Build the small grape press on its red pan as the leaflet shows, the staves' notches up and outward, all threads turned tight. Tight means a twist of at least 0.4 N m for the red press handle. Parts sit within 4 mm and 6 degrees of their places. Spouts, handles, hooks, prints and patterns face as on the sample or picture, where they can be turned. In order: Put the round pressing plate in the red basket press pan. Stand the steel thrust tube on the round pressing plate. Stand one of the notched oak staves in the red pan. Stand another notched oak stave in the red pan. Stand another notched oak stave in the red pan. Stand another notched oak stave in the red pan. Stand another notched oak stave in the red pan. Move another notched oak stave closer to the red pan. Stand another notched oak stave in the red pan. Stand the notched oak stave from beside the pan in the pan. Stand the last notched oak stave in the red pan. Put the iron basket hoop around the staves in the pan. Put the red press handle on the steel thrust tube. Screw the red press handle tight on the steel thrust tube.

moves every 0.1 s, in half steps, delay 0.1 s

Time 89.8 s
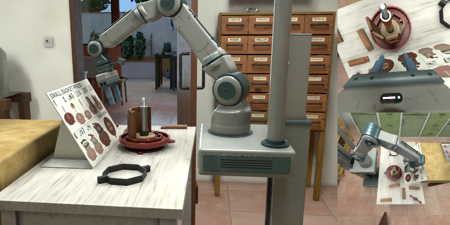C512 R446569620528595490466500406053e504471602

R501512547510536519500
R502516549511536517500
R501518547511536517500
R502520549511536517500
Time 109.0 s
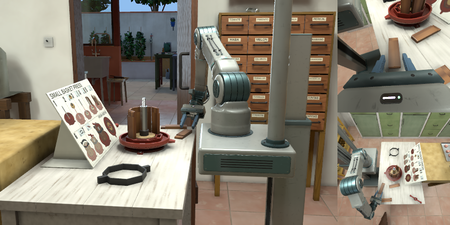C512 R520605665467553422408500539049e541502659

R498476508502462499500
R497480511502460499500
R494480514499460498500
R492482515499462498500
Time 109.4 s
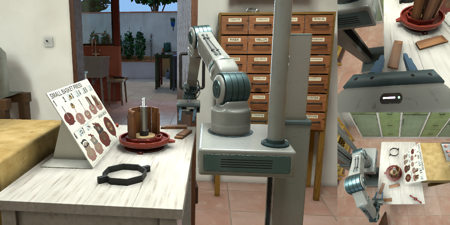C512 R520600667488554417401499514054e535501657

R491486516500462500500
R491486516500462500500
R489488517502462499500
R490490519502462499500
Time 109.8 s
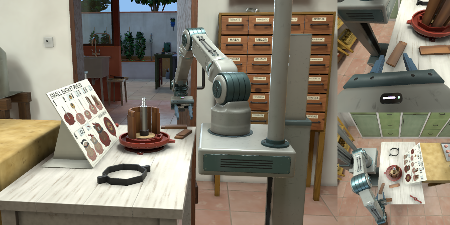C512 R518597670511554417401500486054e528504656

R487492518500460500500
R485494519500460500500
R486494521502462499500
R486496521502462499500
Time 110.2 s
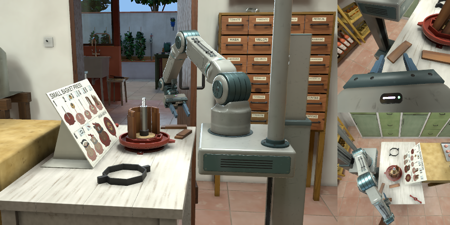C512 R516595674534555424409500459054e521506655

R485498519500460500500
R483500518500460500500
R483500518500462500500
R484502520500462500500
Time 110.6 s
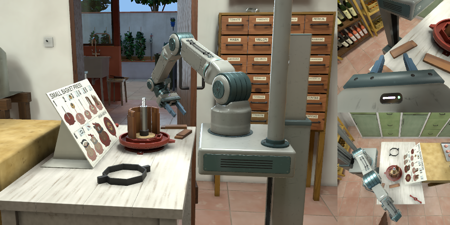C512 R513595679553556436423500436054e514509652

R484502520502462499500
R481504519503460501500
R480504518501460502500
R480506518500462500500
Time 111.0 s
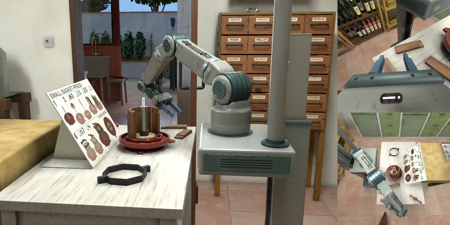C512 R510595683568556453444500417054e507510649

R480506518500462500500
R480506518500460500500
R478506519501460502500
R480508518501464502500
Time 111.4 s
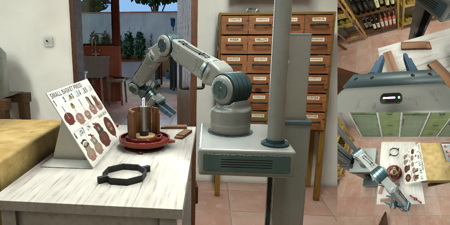C512 R506597686578557474468500405054e502509645

R482506517501468502500
R486504512500474500500e493494492
R489502508500482500500
hold
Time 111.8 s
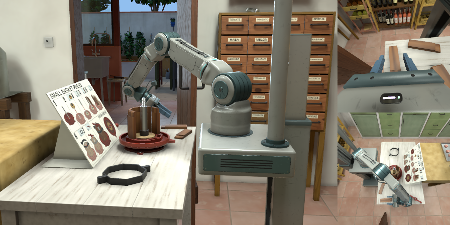C512 R502598689581558493491500400054e499508642

hold
R502500499500500500500
hold
R500500500
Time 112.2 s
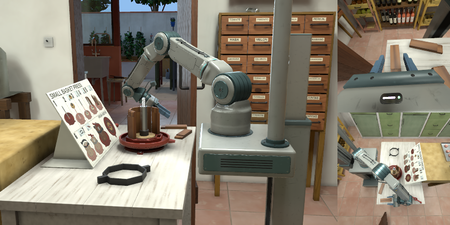C512 R501598690581558496495500400054e499507641

hold
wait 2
R508516498
R514534497
R520546496499502498500
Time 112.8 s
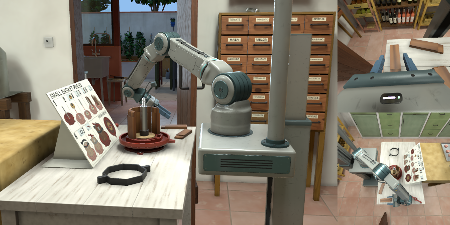C512 R502600690581558496495500400054e499508642

R519546497
R512542498
R506534499
R502520499
